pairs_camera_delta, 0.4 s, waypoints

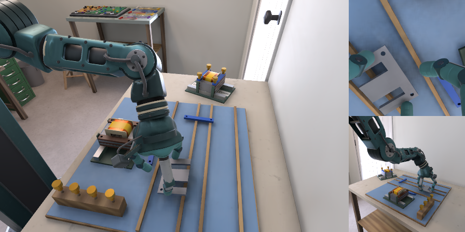R -34 124 473, 1 77 64, -35 -60 72, 75, tips 0 -55 152, 23 14 149, -48 28 153. Base. Camera 455, -3 -77 -64

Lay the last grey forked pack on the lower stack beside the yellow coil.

position x=+2 y=-10 z=-10 rotation rx=+1.4 ry=+24.4 rz=+18.8 grip=-15 thumb thumb_x=+0 thumb_y=+22 thumb_z=-3 index index_x=+0 index_y=+0 index_z=-1 middle middle_x=+26 middle_y=-15 middle_z=-5
